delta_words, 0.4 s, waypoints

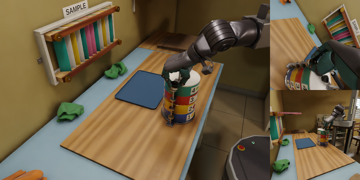R 132 417 620, 8 97 22, -95 1 32, 17, tips 17 32 121, 23 62 122, 7 65 123, -8 28 65, -17 31 56. Base. Camera 640, -1 58 81, 100 2 0

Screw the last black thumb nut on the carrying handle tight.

R left 1 away 1 cw 17 close 15t503516494i499497499m499489495r500501498l500500501 B500500500
